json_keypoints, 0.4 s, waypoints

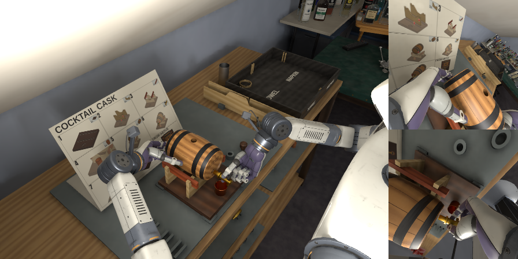R 429 -85 922, 22 96 -19, 6 -21 -98, 3, tips 15 34 124, 16 58 125, 7 45 63, -10 43 56, -22 42 51. L 595 -32 960, -54 -73 -41, -84 47 27, 96, tips 15 12 123, 21 -106 124, 4 -106 125, -13 -107 122, -28 -104 102. Camera 118 442 1653, 48 -58 -66, -77 -63 0
{"right": {"points": [402.9, -199.6, 944.6, 428.5, -82.4, 932.9, 429.9, -87.1, 910.8], "thumb": [14.8, 33.6, 123.7], "index": [15.9, 57.6, 125.1], "middle": [6.5, 44.9, 62.8], "ring": [-9.8, 42.6, 55.6], "little": [-21.9, 41.7, 50.9]}, "left": {"points": [659.8, 55.7, 1009.8, 546.0, -4.7, 975.5, 643.5, -59.3, 944.5], "thumb": [15.0, 12.2, 122.8], "index": [21.1, -105.7, 124.2], "middle": [4.0, -106.0, 125.0], "ring": [-12.8, -106.7, 121.5], "little": [-28.1, -104.5, 102.1]}}

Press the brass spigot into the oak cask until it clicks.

{"right": {"points": [403.6, -199.7, 944.2, 429.3, -82.7, 931.6, 430.6, -86.8, 912.0], "thumb": [20.0, 63.7, 110.5], "index": [21.8, 29.4, 110.2], "middle": [6.5, 45.0, 62.8], "ring": [-10.7, 42.5, 55.7], "little": [-21.5, 41.7, 50.9]}, "left": {"points": [657.4, 52.4, 1006.8, 543.6, -8.0, 972.5, 641.1, -62.7, 941.5], "thumb": [15.1, 11.6, 123.0], "index": [21.1, -105.5, 123.9], "middle": [4.1, -106.1, 124.9], "ring": [-12.7, -106.4, 121.4], "little": [-28.0, -104.3, 102.8]}}
